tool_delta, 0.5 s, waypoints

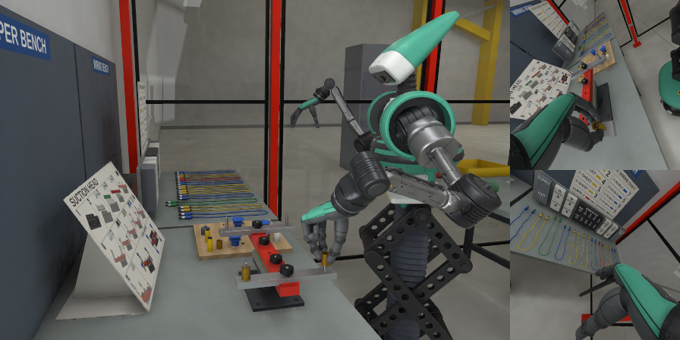R 240 159 1815, 0 100 0, -98 0 18, 96, tips 15 -12 123, 21 106 124, 4 106 125, -13 107 122, -28 104 102. L 149 332 737, -3 100 0, 54 2 -84, 9, tips 16 -34 124, 24 -59 125, 6 -58 125, -10 -43 56, -22 -42 51. Base. Camera 463, 0 20 98, 100 -1 0

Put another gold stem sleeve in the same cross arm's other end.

R500500500t500500500 L500501512500500500491t501492498i499506498m500502499r500500500l501501500 B500500500
